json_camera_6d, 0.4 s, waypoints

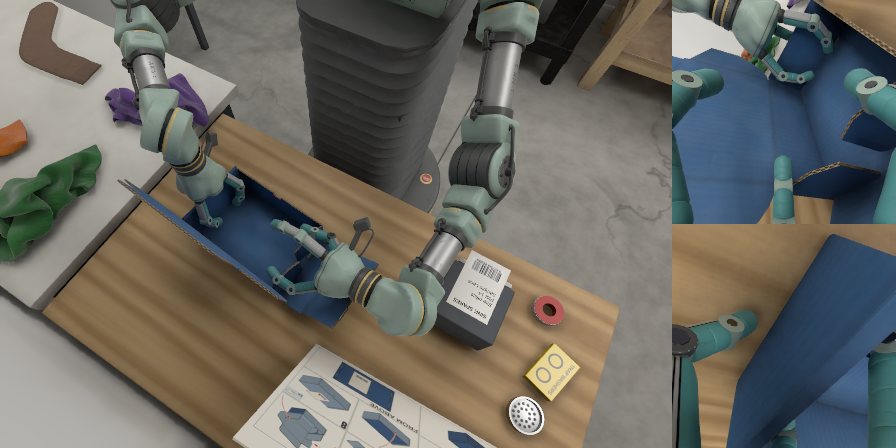R -247 -37 806, 9 48 87, 80 48 -35, 47, tips 0 -32 147, 28 16 146, -27 16 146. L -87 34 672, -83 -42 38, 54 -39 75, 100, tips 0 58 147, 50 -29 147, -50 -30 147. Base. Camera 731, -1 -43 -90
{"right": {"position": [-0.247, -0.037, 0.806], "rotation": [0.591, -0.733, 0.336, 0.801, 0.485, -0.351], "gripper": 0.047, "thumb": [0.000, -0.032, 0.147], "index": [0.028, 0.016, 0.146], "middle": [-0.027, 0.016, 0.146]}, "left": {"position": [-0.087, 0.034, 0.672], "rotation": [0.164, -0.820, -0.549, 0.539, -0.392, 0.745], "gripper": 0.100, "thumb": [0.000, 0.058, 0.147], "index": [0.050, -0.029, 0.147], "middle": [-0.050, -0.030, 0.147]}, "base": [0.000, 0.000, 0.000]}

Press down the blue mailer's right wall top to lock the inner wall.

{"right": {"position": [-0.251, -0.060, 0.750], "rotation": [0.591, -0.733, 0.336, 0.806, 0.517, -0.289], "gripper": 0.070, "thumb": [0.000, -0.043, 0.147], "index": [0.037, 0.022, 0.146], "middle": [-0.038, 0.022, 0.146]}, "left": {"position": [-0.086, 0.042, 0.693], "rotation": [0.124, -0.790, -0.601, 0.557, -0.445, 0.701], "gripper": 0.120, "thumb": [0.000, 0.060, 0.146], "index": [0.050, -0.029, 0.146], "middle": [-0.086, -0.018, 0.136]}, "base": [0.000, 0.000, 0.000]}
